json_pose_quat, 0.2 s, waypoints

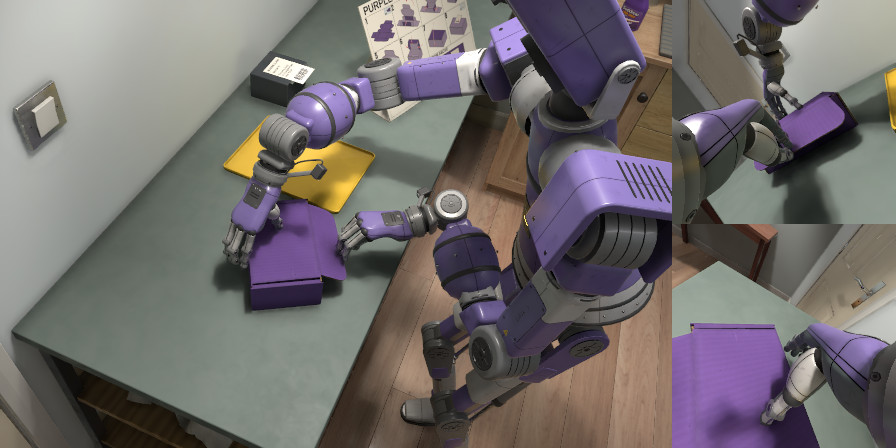R 527 -39 84, -4 -5 -100, 60 80 -7, 96, tips 16 -11 124, 21 104 125, 4 103 125, -12 104 122. L 356 -56 56, 59 11 -80, -79 -14 -60, 0, tips 15 -41 125, 21 -56 126, 4 -55 126, -12 -51 122. Base. Camera 477 704 994, -8 -66 -75, -100 4 8
{"right": {"position": [0.527, -0.039, 0.084], "rotation": [0.011, -0.314, -0.949, 0.031], "gripper": 0.096, "thumb": [0.016, -0.011, 0.124], "index": [0.021, 0.104, 0.125], "middle": [0.004, 0.103, 0.125], "ring": [-0.012, 0.104, 0.122]}, "left": {"position": [0.356, -0.056, 0.056], "rotation": [0.244, -0.729, 0.607, -0.203], "gripper": 0.000, "thumb": [0.015, -0.041, 0.125], "index": [0.021, -0.056, 0.126], "middle": [0.004, -0.055, 0.126], "ring": [-0.012, -0.051, 0.122]}, "base": [0.000, 0.000, 0.000]}

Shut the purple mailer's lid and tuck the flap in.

{"right": {"position": [0.526, -0.040, 0.079], "rotation": [0.018, -0.310, -0.949, 0.048], "gripper": 0.095, "thumb": [0.016, -0.007, 0.124], "index": [0.021, 0.103, 0.125]}, "left": {"position": [0.332, -0.057, 0.065], "rotation": [0.214, -0.738, 0.614, -0.180], "thumb": [0.015, -0.042, 0.125], "index": [0.021, -0.052, 0.126], "middle": [0.004, -0.054, 0.126]}}
